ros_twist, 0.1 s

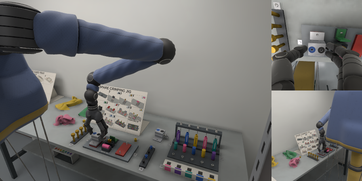R 449 -156 877, 0 -1 -100, 0 -100 1, 60, tips 0 -42 176, 15 41 178, -15 41 178. Base. Camera -276 -783 1543, 83 40 -38, 42 -91 -3

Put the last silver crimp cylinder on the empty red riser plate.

twist: {linear: {x: 0.000, y: -0.004, z: 0.052}, angular: {x: 0.00, y: 0.00, z: 0.00}}
gripper: {position: 0.061}
thumb: {thumb_x: 0.000, thumb_y: 0.000, thumb_z: 0.000}
index: {index_x: 0.000, index_y: 0.000, index_z: 0.000}
middle: {middle_x: 0.000, middle_y: 0.000, middle_z: 0.000}
cmd_vel: {linear: {x: 0.000, y: 0.000}, angular: {z: 0.00}}
